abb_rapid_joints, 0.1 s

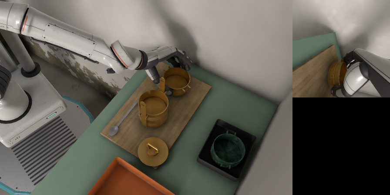R joints -45 13 107 58 29 -143, 485 539 49, 58 28 -76, -43 90 0, 97, tips 21 8 177, 30 127 178, 6 127 178, -17 121 172, -39 126 155. Torso joints 309. Base. Camera 902 65 908, -42 33 -84, 65 76 -3
MoveAbsJ [-45.5,13.3,106.7,57.6,29.3,-143.5], vmax, fine, tool0;
g_MoveTo 97.2;
Set_thumb [21.4,8.4,176.8];
Set_index [29.9,126.7,178.0];
Set_middle [5.7,127.3,177.7];
Set_ring [-17.4,121.4,172.5];
Set_little [-38.8,126.4,154.8];
Set_torso [308.7];
Set_base [0.0,0.0,0.0];

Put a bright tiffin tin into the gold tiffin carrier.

MoveAbsJ [-45.6,11.8,105.7,52.6,30.1,-138.0], vmax, fine, tool0;
g_MoveTo 82.7;
Set_thumb [22.6,28.0,176.2];
Set_index [29.6,114.5,178.7];
Set_middle [5.7,122.1,177.9];
Set_ring [-17.4,121.1,172.5];
Set_little [-38.8,124.4,154.9];
Set_base [0.1,0.0,0.0];
